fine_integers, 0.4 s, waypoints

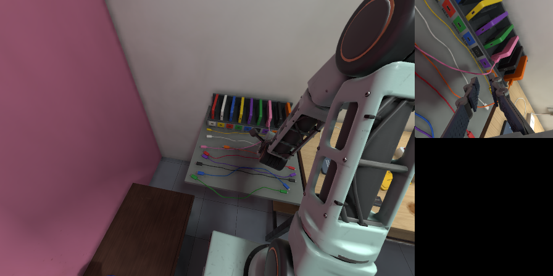R 537 7 124, 80 -9 -59, 55 -27 79, 22. Base. Camera -5 154 696, 63 16 -76, 24 -97 0
53672,696,12363,19121,13836,8845,2228,0,0,0

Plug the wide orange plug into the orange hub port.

53306,8004,12453,21271,18166,9553,2174,14,0,1
